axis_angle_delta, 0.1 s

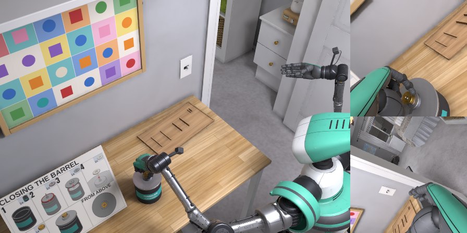R 448 -291 315, 50 86 -1, 79 -47 -39, 96, tips 15 -12 123, 21 106 124, 4 106 125, -13 107 122, -28 104 102. L 582 475 149, 1 0 -100, -99 16 -1, 3, tips 5 -32 124, 24 -56 123, 7 -45 69, -10 -41 62, -21 -41 56. Base. Camera -101 1040 1394, 48 -50 -72, -71 -70 1

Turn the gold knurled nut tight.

right position: 0.1 0.0 0.0
left position: 0.1 0.0 -0.1; rotation: -0.34 0.21 -0.92 0.1; gripper: 0.0; thumb: 0.2 -1.5 -0.2; index: -0.1 0.9 -0.3; middle: 0.0 0.0 -0.1; ring: 0.0 0.0 0.0; little: 0.0 0.0 0.0
base: 0.0 0.0 0.0
